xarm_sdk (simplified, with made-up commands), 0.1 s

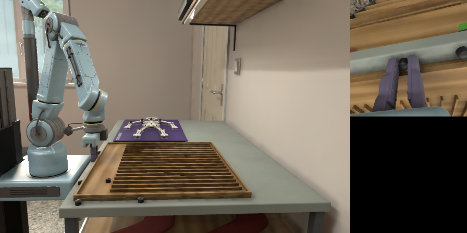R 294 -201 874, 0 0 -100, -1 100 0, 13. Base. Camera 495 -1087 1173, 8 98 -18, 100 -7 2
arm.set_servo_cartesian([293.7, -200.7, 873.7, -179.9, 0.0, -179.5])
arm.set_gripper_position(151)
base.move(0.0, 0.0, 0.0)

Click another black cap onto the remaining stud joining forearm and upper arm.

arm.set_servo_cartesian([293.7, -200.7, 877.7, -179.9, 0.0, -179.5])
arm.set_gripper_position(0)
